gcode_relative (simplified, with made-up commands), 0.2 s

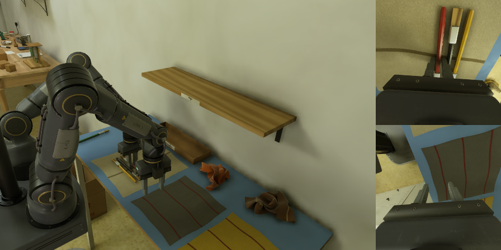R 350 -299 122, 0 1 -100, 99 -17 0, 50. L 437 -8 15, 0 0 -100, -100 -1 0, 18. Base. Camera -74 -911 784, 60 64 -48, 75 -66 6

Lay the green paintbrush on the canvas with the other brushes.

T2 G91 G1 X0.1 Y0.3 Z4.2 A0.0 B0.0 C0.0 S25.5
